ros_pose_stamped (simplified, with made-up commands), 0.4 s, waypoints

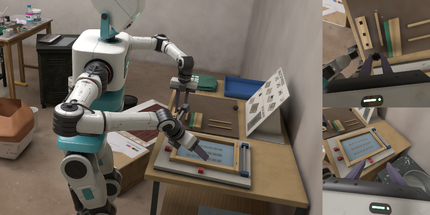R 451 -339 992, 54 45 -71, 64 -77 0, 80. L 419 165 905, 0 0 -100, 97 -24 0, 29. Base. Camera 258 -1459 1719, 3 89 -45, 100 1 9
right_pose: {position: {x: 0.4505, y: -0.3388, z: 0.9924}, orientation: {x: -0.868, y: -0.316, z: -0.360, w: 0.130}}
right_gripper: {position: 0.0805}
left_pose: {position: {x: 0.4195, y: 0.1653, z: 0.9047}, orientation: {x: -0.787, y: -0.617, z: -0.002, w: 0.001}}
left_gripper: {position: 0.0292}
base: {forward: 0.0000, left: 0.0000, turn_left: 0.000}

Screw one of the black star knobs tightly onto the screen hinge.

right_pose: {position: {x: 0.4503, y: -0.3385, z: 0.9925}, orientation: {x: -0.868, y: -0.316, z: -0.360, w: 0.129}}
left_pose: {position: {x: 0.4192, y: 0.1654, z: 0.9112}, orientation: {x: -0.787, y: -0.617, z: -0.001, w: 0.002}}
left_gripper: {position: 0.0012}
base: {forward: 0.0001, left: 0.0000, turn_left: 0.000}
